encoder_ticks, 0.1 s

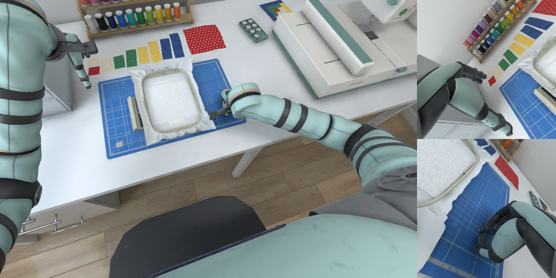R joints 29 48 -40 118 44 -97 96, 468 -219 3, -1 -1 -100, 98 -18 0, 1, tips 15 29 91, 15 50 92, 5 36 62. L joints 52 19 -15 107 65 -135 83, 563 131 188, 0 0 -100, -100 0 0, 81, tips 13 10 103, 18 -89 104, 3 -89 105. Torso joints 208. Camera 145 -23 556, 38 -18 -91, -31 -95 5
2379,2591,1590,3387,2546,948,3144,1,15,29,91,15,50,92,5,36,62,2639,2264,1877,3261,2789,510,2989,81,13,10,103,18,-89,104,3,-89,105,208

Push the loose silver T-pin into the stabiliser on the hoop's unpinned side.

2377,2590,1588,3384,2541,953,3142,1,15,29,91,15,50,92,5,36,62,2639,2264,1877,3261,2789,510,2989,81,13,10,103,18,-89,104,3,-89,105,208
